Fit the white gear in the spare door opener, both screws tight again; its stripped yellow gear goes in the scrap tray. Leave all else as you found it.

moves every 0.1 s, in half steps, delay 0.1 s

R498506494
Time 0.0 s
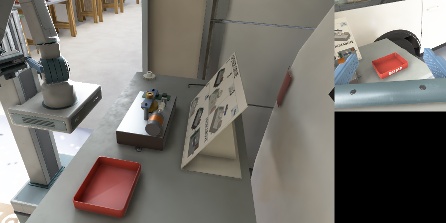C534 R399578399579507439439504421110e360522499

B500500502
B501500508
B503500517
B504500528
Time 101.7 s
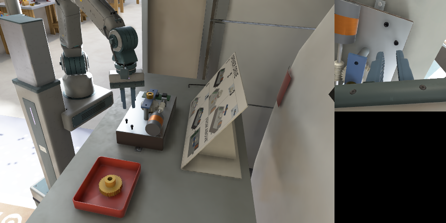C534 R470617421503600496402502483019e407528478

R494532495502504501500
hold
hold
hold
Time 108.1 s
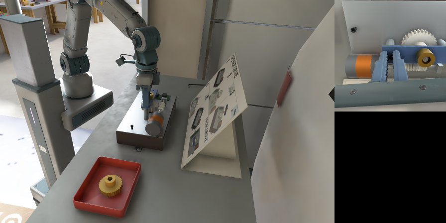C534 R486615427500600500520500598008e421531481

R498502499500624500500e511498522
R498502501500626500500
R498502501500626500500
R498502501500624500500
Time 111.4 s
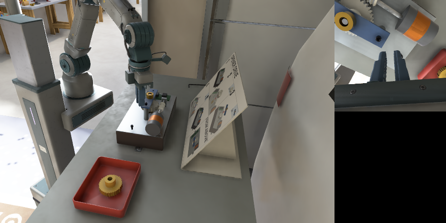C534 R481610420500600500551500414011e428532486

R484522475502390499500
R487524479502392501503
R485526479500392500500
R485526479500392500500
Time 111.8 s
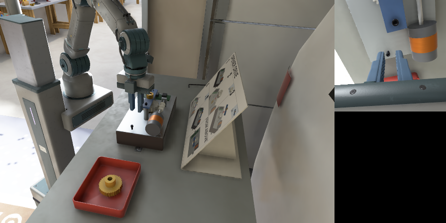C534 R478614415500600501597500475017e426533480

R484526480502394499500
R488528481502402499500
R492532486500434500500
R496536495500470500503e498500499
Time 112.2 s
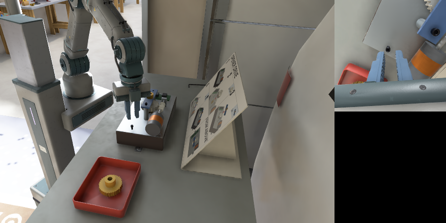C534 R475619411500600501588499548017e424534475

R499526498500492500500
R497512497500498500500
hold
hold
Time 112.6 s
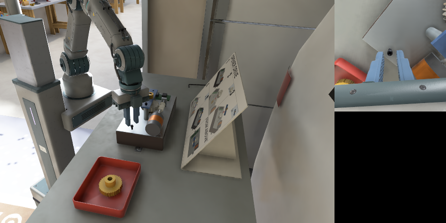C534 R475624411500600501580500560020e423535473

hold
hold
R499510498500500500495
R499518496
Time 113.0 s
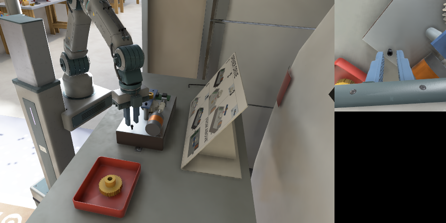C534 R475624411500600500580500559019e423535473

R499522496
R499520498
R499514498
hold
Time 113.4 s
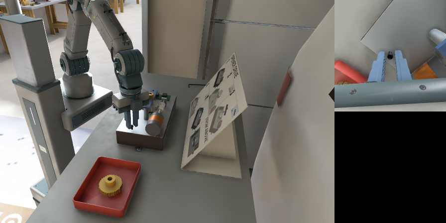C534 R475628411500600500580500560015e424536472

R499502498
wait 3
R499502498500500500484
hold
hold
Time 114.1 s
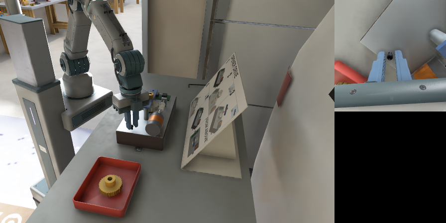C534 R475628411500600500580500560009e424536472

hold
R499490498
R499470498
R501452504500484500500
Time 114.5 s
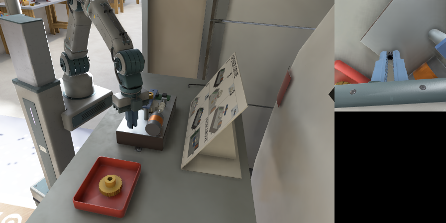C534 R475626411500600500580500560009e424536473

R504446513500458500500
R509446524500430500500
R510454533501410502500
R511460538501400502500
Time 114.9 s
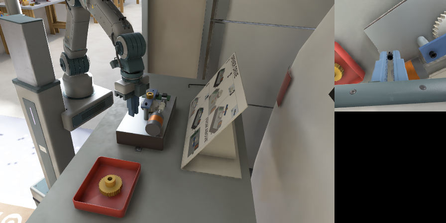C534 R476615415500600500554500584009e421533476

R514466540502396501500
R515468542502396499500
R515472543502396499500e480484525
R516478547500396500500
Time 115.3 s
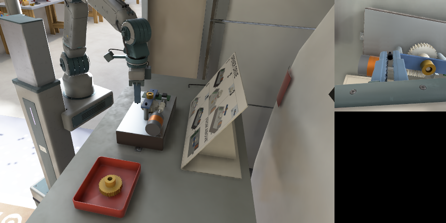C534 R479608424500600500484500599009e417530480

R516484547501396502500
R519488551502396501500
R520490553502396501500
R518492553502396499500
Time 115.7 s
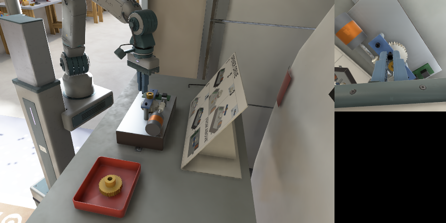C534 R483604434499600500421499561009e414527484

R518498553502394499500
R519506551502394499500e494494516
R521512550502396499500e497496511
R521518548500398500500e500498508
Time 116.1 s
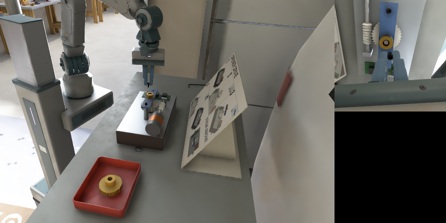C534 R487603446500600500400500490009e412526487

R520522544500402500500
R515528535502420499500
R508532521502452499500
R502526508500478500500
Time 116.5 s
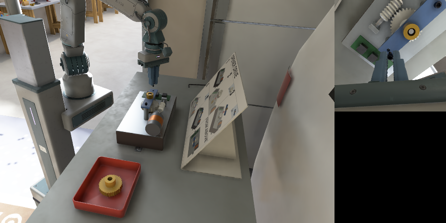C534 R490608455500600500425500434009e412526487

R500514500
hold
hold
hold
R498504499
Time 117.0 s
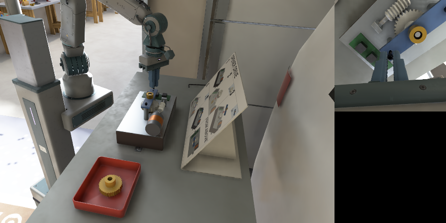C534 R491610455500600500429500430009e412526487

R496508499
R496510499
R498510499
R499512498
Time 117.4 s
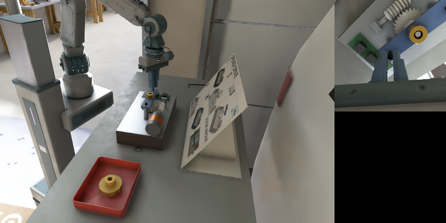C534 R490612455500600500428500430009e412526487

R499514498
R499512496
R497512497
R498510499
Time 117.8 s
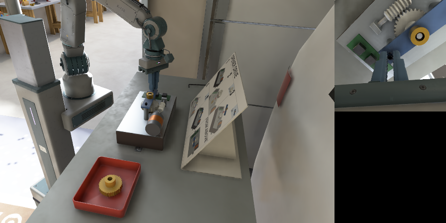C534 R490614455500600500428500430009e413526486

hold
hold
R499504498500550500500
R499504498500600500500
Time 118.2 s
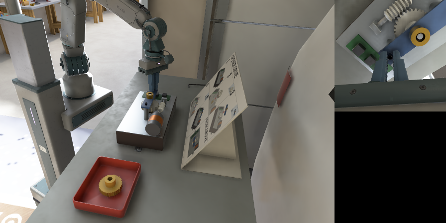C534 R490614455500600500427500432009e413527486

R499504498500624500500
R499502498499626498500
R497502497499626498500
R497502497500626500500e508498514
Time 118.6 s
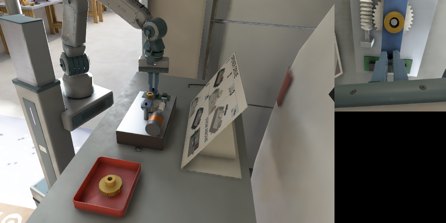C534 R490614455500600500401500512009e414526489

R497502497500624500500
R497502497500624500500
R498502499500626500500
R498502499500626500500
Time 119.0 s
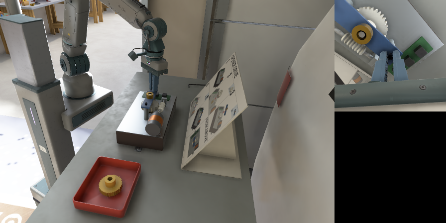C534 R491614455500600500446500584009e415526491

R498502499500624500500
R498502499500624500500e508500512
R498502499500624500500
R498502499500626500500
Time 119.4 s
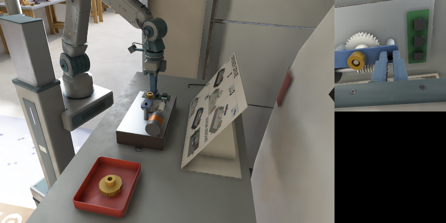C534 R491615455500600500532500595009e417526493

R498502499500626500500
R498502499500624500500
R498502499500624500500
R498502499500626500500e506500513
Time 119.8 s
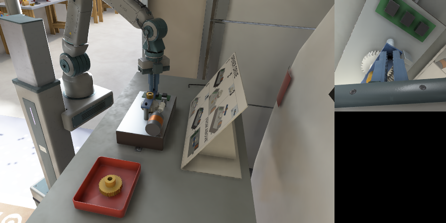C534 R491615455500600500594500535009e418526495

R498502499499626498500
R498502499499624498500
R498502499500624500500
R498502499500624500500
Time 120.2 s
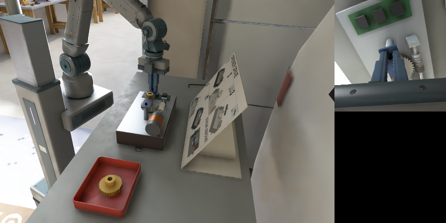C534 R490615455500600500586500449009e419526497

R499502498500624500500
R499502498500626500500e506500513
R499502498500626500500
R499502498499616498500
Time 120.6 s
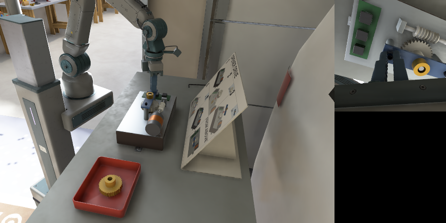C534 R490615455500600500514500401009e421526499

R499502498500574500500
R499502498500530500500
hold
hold
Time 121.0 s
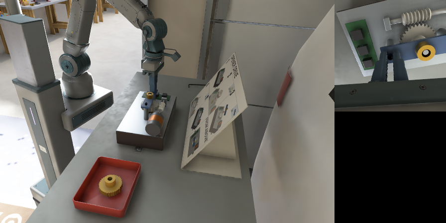C534 R490615455500600500470500405009e421526500

R499502498500450500510
R499502498500400500507
R499502498500376500500
R499502496500376500500
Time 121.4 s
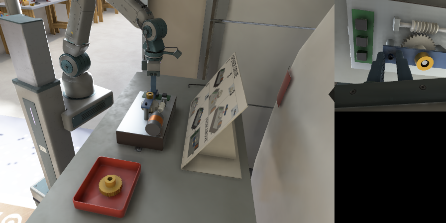C534 R490615455500600500514500401015e421526500

R499502498501374502500e493498492
R499502498501374502500
R499502496502374501500
R499502498502374499500
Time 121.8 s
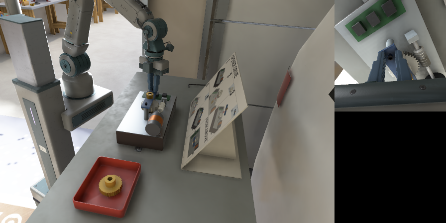C534 R490615455500600500586500449015e419526497

R499502498502374499500
R498502499500374500500
R497502497501374502500
R499504498501374502500
